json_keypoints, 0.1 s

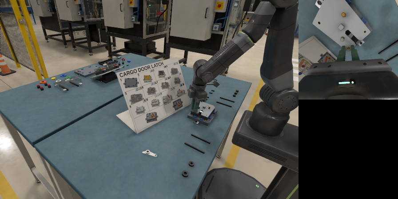R 385 147 58, 0 0 -100, -74 67 0, 17. Base. Camera 141 887 553, 51 -69 -52, -80 -60 2
{"arm": {"points": [385.6, 146.8, 177.9, 399.2, 134.5, 57.8, 371.7, 159.3, 57.9]}, "base": [0.0, 0.0, 0.000]}

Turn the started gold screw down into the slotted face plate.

{"arm": {"points": [385.7, 146.9, 177.8, 401.8, 133.2, 57.8, 369.2, 160.6, 57.9]}, "base": [0.1, -0.1, 0.000]}
